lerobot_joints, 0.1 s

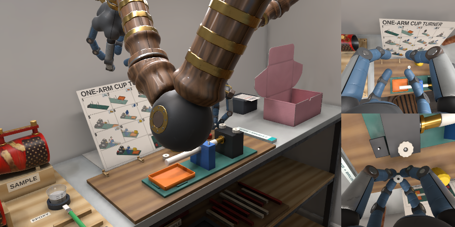R joints 33 72 -120 94 67 -63 40, 610 -115 99, 1 0 -100, 85 53 1, 19, tips 0 -19 178, 19 0 178, 0 19 177, -19 0 178. L joints 49 22 -51 128 23 -104 153, 678 237 391, 55 -15 -82, 55 -67 50, 53, tips 0 37 179, 36 0 179, 0 -36 179, -37 0 179. Torso joints 564. Base. Camera -145 686 515, 74 -59 -32, -63 -77 -5
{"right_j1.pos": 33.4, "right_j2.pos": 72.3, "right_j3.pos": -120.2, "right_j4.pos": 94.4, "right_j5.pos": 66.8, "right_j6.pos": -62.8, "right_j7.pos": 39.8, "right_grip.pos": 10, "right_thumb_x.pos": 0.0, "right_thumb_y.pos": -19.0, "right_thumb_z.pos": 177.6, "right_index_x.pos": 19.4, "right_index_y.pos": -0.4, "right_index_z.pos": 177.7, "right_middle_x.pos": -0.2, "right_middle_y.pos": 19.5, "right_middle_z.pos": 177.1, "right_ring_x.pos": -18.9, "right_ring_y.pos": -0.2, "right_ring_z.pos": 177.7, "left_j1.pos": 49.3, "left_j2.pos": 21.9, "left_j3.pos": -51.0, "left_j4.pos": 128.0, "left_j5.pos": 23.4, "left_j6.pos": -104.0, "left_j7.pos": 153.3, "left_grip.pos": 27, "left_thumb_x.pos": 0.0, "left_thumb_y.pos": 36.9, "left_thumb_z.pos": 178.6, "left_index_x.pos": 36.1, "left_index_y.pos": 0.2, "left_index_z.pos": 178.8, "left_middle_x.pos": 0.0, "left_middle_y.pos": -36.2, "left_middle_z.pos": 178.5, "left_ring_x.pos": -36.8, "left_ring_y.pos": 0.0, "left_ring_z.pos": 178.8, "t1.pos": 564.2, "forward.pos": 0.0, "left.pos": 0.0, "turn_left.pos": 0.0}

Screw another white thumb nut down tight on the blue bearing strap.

{"right_j1.pos": 32.2, "right_j2.pos": 75.2, "right_j3.pos": -119.2, "right_j4.pos": 99.7, "right_j5.pos": 68.2, "right_j6.pos": -65.4, "right_j7.pos": 38.0, "right_grip.pos": 2, "right_thumb_x.pos": 0.0, "right_thumb_y.pos": -9.5, "right_thumb_z.pos": 172.5, "right_index_x.pos": 3.8, "right_index_y.pos": -0.4, "right_index_z.pos": 169.6, "right_middle_x.pos": -0.2, "right_middle_y.pos": 5.5, "right_middle_z.pos": 169.2, "right_ring_x.pos": -3.4, "right_ring_y.pos": 0.0, "right_ring_z.pos": 168.9, "left_j1.pos": 49.3, "left_j2.pos": 22.0, "left_j3.pos": -51.0, "left_j4.pos": 128.0, "left_j5.pos": 23.4, "left_j6.pos": -104.0, "left_j7.pos": 153.3, "left_grip.pos": 27, "left_thumb_x.pos": 0.0, "left_thumb_y.pos": 36.9, "left_thumb_z.pos": 178.5, "left_index_x.pos": 36.3, "left_index_y.pos": 0.8, "left_index_z.pos": 178.6, "left_middle_x.pos": 0.2, "left_middle_y.pos": -35.9, "left_middle_z.pos": 178.4, "left_ring_x.pos": -37.0, "left_ring_y.pos": -0.1, "left_ring_z.pos": 178.7, "t1.pos": 563.8, "forward.pos": 0.0, "left.pos": -0.1, "turn_left.pos": 0.0}
